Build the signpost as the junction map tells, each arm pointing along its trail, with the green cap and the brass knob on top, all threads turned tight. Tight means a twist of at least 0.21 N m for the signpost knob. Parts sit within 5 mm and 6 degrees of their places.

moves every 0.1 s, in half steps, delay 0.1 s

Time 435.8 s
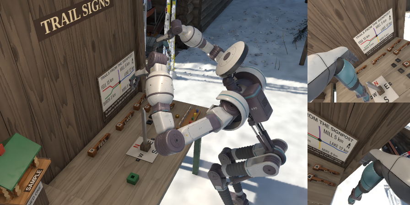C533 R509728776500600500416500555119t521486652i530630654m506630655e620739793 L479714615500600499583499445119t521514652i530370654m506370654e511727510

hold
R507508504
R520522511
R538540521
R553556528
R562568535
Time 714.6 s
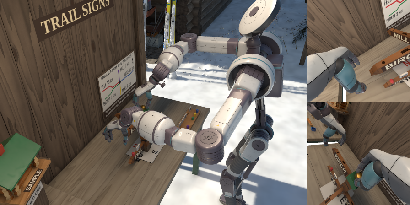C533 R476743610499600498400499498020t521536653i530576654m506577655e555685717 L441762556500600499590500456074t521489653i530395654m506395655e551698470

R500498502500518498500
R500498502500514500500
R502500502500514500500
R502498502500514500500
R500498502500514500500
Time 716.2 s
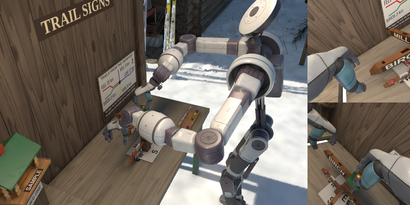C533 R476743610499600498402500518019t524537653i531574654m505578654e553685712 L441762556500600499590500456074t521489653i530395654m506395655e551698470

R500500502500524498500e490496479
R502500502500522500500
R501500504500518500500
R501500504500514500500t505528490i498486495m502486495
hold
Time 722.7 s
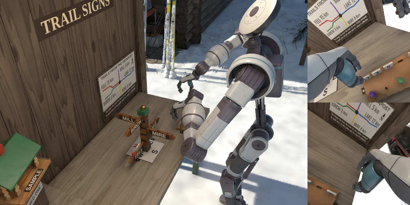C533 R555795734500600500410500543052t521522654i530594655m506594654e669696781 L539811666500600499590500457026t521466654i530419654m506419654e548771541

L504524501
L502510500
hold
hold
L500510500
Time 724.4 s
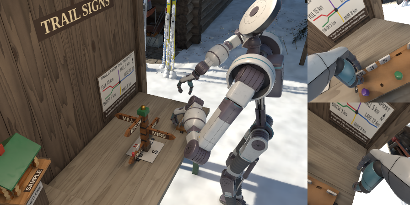C533 R555795734500600500410500543052t521522654i530594655m506594654e669696781 L540820666500600500590500457019t521461653i530422654m506422654e551773539

Lt500496500i500504500m500505500
Lt500497500i500504500m500505500
Lt500496500i500504500m500505500
Lt500496500i500504500m500505500
Lt500496500i500504500m500505500
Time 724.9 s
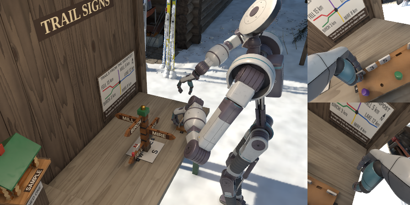C533 R555795734500600500410500543052t521522654i530594655m506594654e669696781 L540820666500600500590500457008t521456653i530427654m506429654e551773539

Lt500496500i500504500m500505500
Lt500496500i500504500m500505500
Lt500501500i500504500m500499500
Lt500495498i500502499m500502499
Lt501484494i500508496m500505497
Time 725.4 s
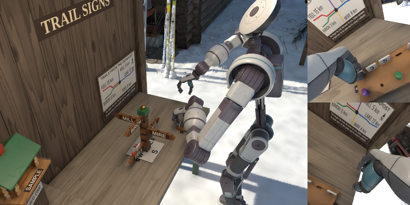C533 R555795734500600500410500543052t521522654i530594655m506594654e669696781 L540820666500600500590500457003t521455653i530431654m506432655e551773539

Lt503473490i499513494m500509496
L500496500t503472489i499516493m501510495
L500490500
L500480500
L500470500e487492501
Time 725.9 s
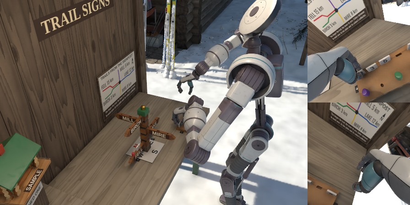C533 R555795734500600500410500543052t521522654i530594655m506594654e669696781 L540817666500600500590500457000t521452653i529431654m506432654e551773540

L497458497e483488502
L489446495e480486499
L474434486e473478492
L455424473e464466479
L435422461e459456464
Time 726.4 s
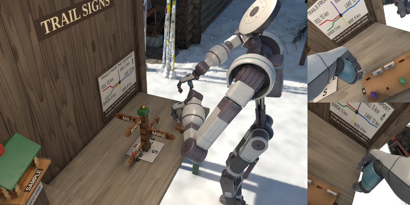C533 R555795734500600500410500543052t521522654i530594655m506594654e669696781 L535803663500600500590500457000t521452653i529431654m506432654e545767538

L426428455e459452456
L421436449e462448450
L415442448e467444445
L413448448e472444444
L412454445e476444443
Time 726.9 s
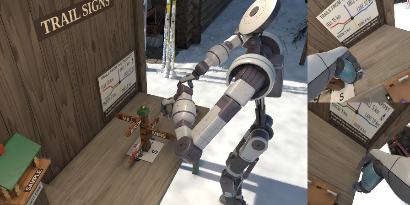C533 R555794734500600500410500543052t521522654i530594655m506594654e669696781 L514787650500600500590500457000t521452653i529431654m506432654e536754525

L410462443e480444442
L406462444e484442443
L412474445
L423490452
L441504462
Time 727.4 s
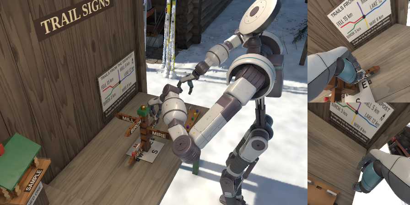C533 R555795734500600500410500543052t521522654i530594655m506594654e669696781 L493780636500600499590499456000t521452653i529431654m506432654e533741511

L462514477
L482516490
L495510497
L498502498500500502500
hold
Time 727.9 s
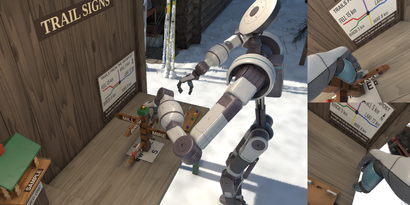C533 R555795734500600500410500543052t521522654i530594655m506594654e669696781 L487782633500600499590500456000t521452653i529431654m506432654e534740509

hold
hold
hold
L503504503500504502500
L507508504499508504500
L508510502499508506500
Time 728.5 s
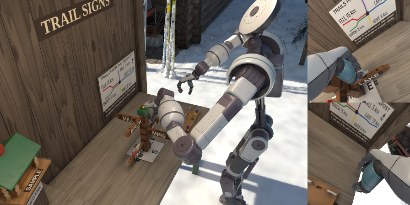C533 R555795734500600500410500543052t521522654i530594655m506594654e669696781 L488783633498600499589501454000t521452653i529431654m506432654e534740508

L506508501499508506500
L502508500
L498510500500502502500
L496510499
L496510499
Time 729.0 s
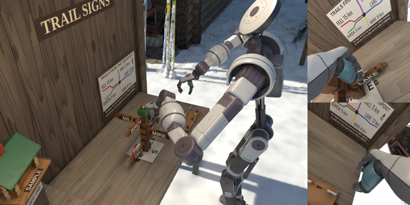C533 R555795734500600500410500543052t521522654i530594655m506594654e669696781 L488785633495600498587503451000t521452653i529431654m506432654e535740507

L498510500
L500512500
L500512500
L500512500t503475490m500511495
L500510500
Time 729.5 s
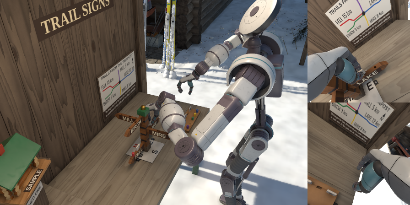C533 R555795734500600500410500543052t521522654i530594655m506594654e669696781 L488788633495600498587503451000t521452653i529431654m506432654e536741508

L502510500
L500506500
hold
L500502500
hold
R500500498t500504500i500498500m500499500 Lt502479492i500513495m501508496
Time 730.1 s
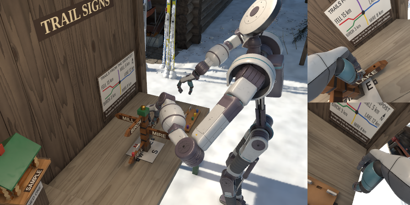C533 R555795734500600500410500543052t521522654i530594655m506594654e669696781 L488789633495600498587503451000t521452653i529431654m506433655e536742508

R505508487t500507500i500494500m500495500 L500500500t501492497i500505498m500503498
R513520470t500510500i500491500m500492500 L500498500t500501500i500499500m500499500
R522536450t500505500i500494500m500490500
R527548436t500505500i500494500m500495500 Li500499500m500499500
R527556434t500504500i500495500m500495500e469538493 Lt500501500
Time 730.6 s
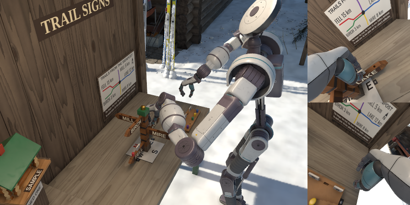C533 R559801725500600500410500543034t521531654i530585655m506585654e667701780 L488789633495600498587503451004t521454653i529429654m506431655e536742508

R523558442t500503499i500497499m500499500 Lt500502500i500498500m500498500
R515552460t501510497i500493498m500496499 Lt500507500i500493500m500492500
R509542477t500501500i500499500m500498500 Lt500510500i500489500m500489500
R504524491t500504500i500497500m500498500 L500492500m500490500
Rt500507498i500495499m500498499 L500484500i501496501m500495500e492488498
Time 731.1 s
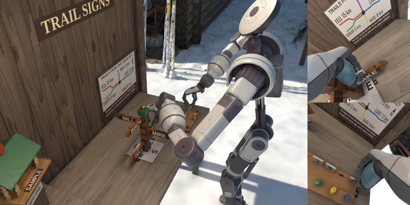C533 R563813716500600500410500543022t522537653i530579654m506581654e662709778 L488788634495600498587503451025t521464653i529419654m505419655e536742508

Rt500498500i500502500m499500500 L502468500
L502456500
R502502500i500505501m500501501 L502444500
Rt500497501 L500434500
L497416497500498498500
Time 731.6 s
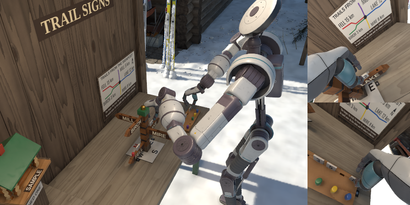C533 R563813716500600500410500543026t522535653i530581654m506581654e662709778 L488777633495600498587503451026t521465653i530419655m505419655e533737508

L492396492e471460502
L487388485500498498500e470452497
L484388478500498498500e473450494
L480392473e477450491
L475394466500498498500e480448487
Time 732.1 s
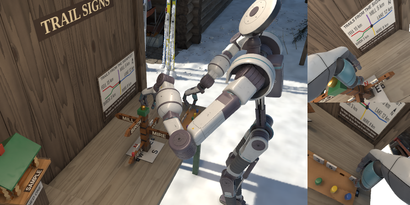C533 R563813716500600500410500543026t521535653i530581654m506581655e662709778 L485750629496600499588503453026t521465653i530419655m505419655e526726506

L470398458e486446480
L466404451499498496500
L459410444
L455418436500498498500
L449430427
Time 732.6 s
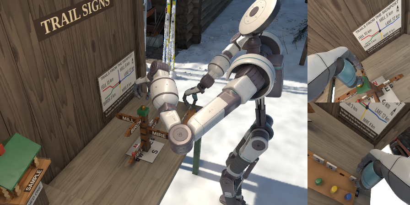C533 R563813716500600500410500543026t521535653i530581654m506581655e662709778 L476726616498600499589501454026t521465653i530419655m505419655e525713499

L444438420500498498500
L439458414500496498500
L438476412
L442508419
L450530429500498500500
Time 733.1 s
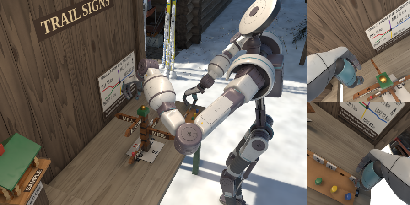C533 R563813716500600500410500543026t521535653i530581654m506581655e662709778 L461717595499600499590500456026t521465653i530419655m505419655e532703486

L467548454
L483548476
L495532493500500500500
L498512500
hold
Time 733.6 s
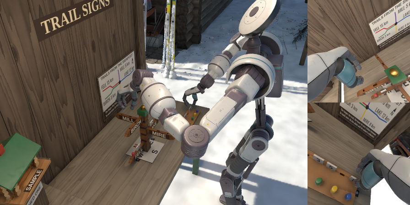C533 R563813716500600500410500543026t521535653i530581654m506581655e662709778 L457726588500600500590500456026t521465653i530419655m505419655e537701481

R500500500
hold
R500506500
R502514500500502500500
R504522501
R504526501
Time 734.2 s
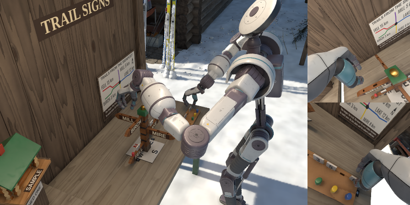C533 R563815716500600500410500544026t521535653i530581654m506581655e662710778 L457726588500600499590500456026t521465653i530419655m505419655e537702481

R502528500
R500526500e488508497
R500518500
R498512500
hold
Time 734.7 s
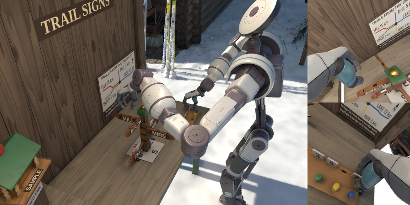C533 R563820716500600500410500544026t521535653i530581654m506581655e660712777 L457726588500600499590500456026t521465653i530419655m505419655e537702481

R500504500
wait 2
Rt500501500i500499500m500499500
Rt500505500i500496500m500495500
hold
Rt500505500i500496500m500495500
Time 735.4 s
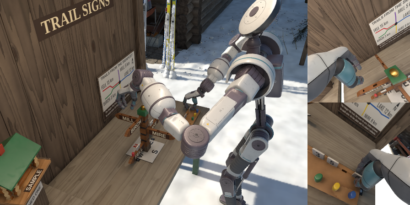C533 R563821716500600500410500544019t522538653i530578654m506577655e660713777 L457726588500600499590500456026t521465653i530419655m505419655e537702481

Rt500504500i500496500m500495500
Rt500504500i500496500m500495500
Rt500504500i500495500m500495500
Rt500504500i500495500m500495500
Rt500504500i500495500m500495500
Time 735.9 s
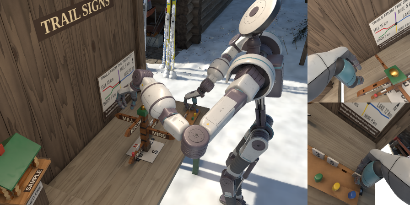C533 R563821716500600500410500544007t522544653i530572655m506570655e660713777 L457726588500600499590500456026t521465653i530419655m505419655e537702481

Rt500504500i500495500m500495500
Rt499500500i500495500m500499500
Rt500504499i500498499m500498499
Rt501515495i500492496m500495497
Rt503525491i499487494m500492496
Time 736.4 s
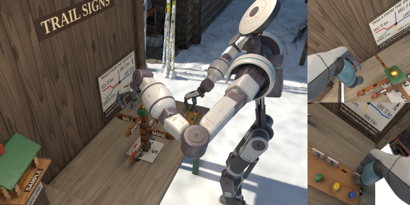C533 R563821716500600500410500544001t522546653i530568654m506567655e660713777 L457726588500600499590500456026t521465653i530419655m505419655e537702481

Rt503528488i499483493m501490495
R500494500t503527489m501490495
R500488500
R500476500
R500468498
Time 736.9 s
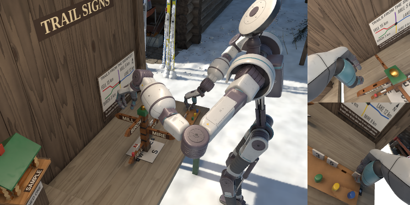C533 R563818716500600500410500544000t522547653i530568654m506567655e661712778 L457726588500600499590500456026t521465653i530419655m505419655e537702481

R491460484500492500500
R481456467500484498500
R468452443500476498500e460486503
R458450425500468500500e443490499
R450452415500464500500e431492497
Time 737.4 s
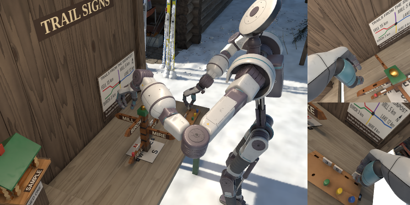C533 R556806703500600501403500526000t522547653i530568654m506567654e655709778 L457726588500600499590500456026t521465653i530419655m505419655e537701481

R451456411498464500500e426496493
R448456412498466500500e420492492
R450458413500466500500e416492489
R450456413500466500500e411488484
R451458411500464500500e410484482
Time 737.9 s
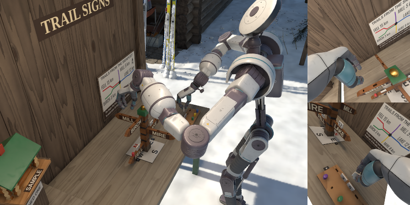C533 R545796683500600501400500499000t522547653i530568654m506567654e633707775 L457726589500600499590500456026t521465653i530419655m505419655e537702481

R449460410498464500500e407480477
R449462410498464500500e406478472
R449462408498466500500e405474468
R449462410500466500500e404470462
R447462410500466500500e405466458
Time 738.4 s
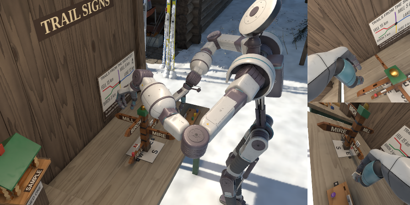C533 R532786659500600501405501468000t522547653i530568654m506567654e608701767 L457726589500600499590500456026t521465653i530419655m505419655e537701481

R447462408498464500500e406464454
R449466408498464500500e407462450
R449466408498466502500e410458447
R447464410498466502500
R447466408500466500500
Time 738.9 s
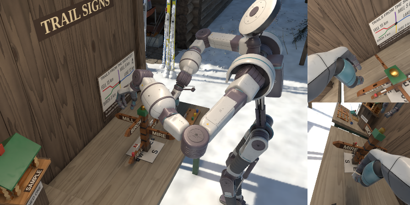C533 R518776634500600500422500438000t522547653i530568654m506567654e584690753 L457726588500600499590500456026t521465653i530419655m505419655e537702481

R449468408500464500500
R449472408500464500500e421450423
R447474408498466502500e426452418
R447476408498466502500
R451482417498470500500
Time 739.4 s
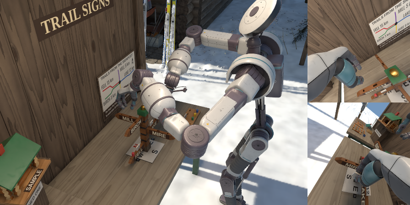C533 R506770612500600501443500418000t522547653i530568654m506567654e564678732 L457726588500600499590500456026t521465653i530419655m505419655e537702481

R459490429498474500500
R471500448500480502500
R483508467500486502500
R491508488
R498506498 L502500500
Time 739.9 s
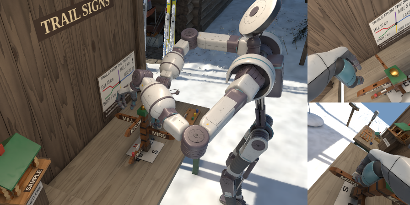C533 R499770600500600500456500410000t522547653i530568654m506567654e557680720 L457726588500600499590500456026t521465653i530419655m505419655e537702481

Re500494500
hold
hold
hold
R500502502498498502500
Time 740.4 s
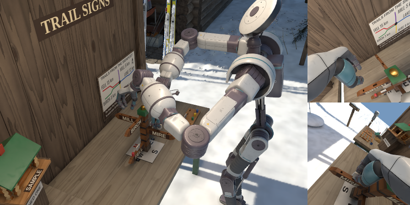C533 R499771600500600500456500410000t522547653i530568654m506567654e557679720 L457726588500600499590500456026t521465653i530419655m505419655e537701481

R500502502495496503500
R499504504495494503500
R502504502495494503500
R500504502
R500506502498496502500
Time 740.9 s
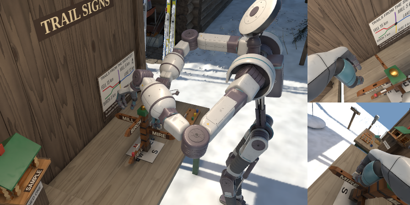C533 R499771600498600496460496408000t522547653i530568654m506567654e558682723 L457726588500600499590500456026t521465653i530419655m505419655e537701481

R498506500498498502500
R498510500
R496510499
R494510499
R497510497
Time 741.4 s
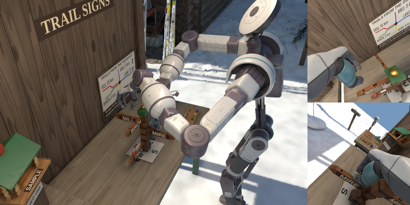C533 R498774600497600495461495408000t522547653i530568654m506567654e558684722 L457726588500600499590500456026t521465653i530419655m505419655e537701481

R500510498
R502510500
R502512500
R500512500
R500512500
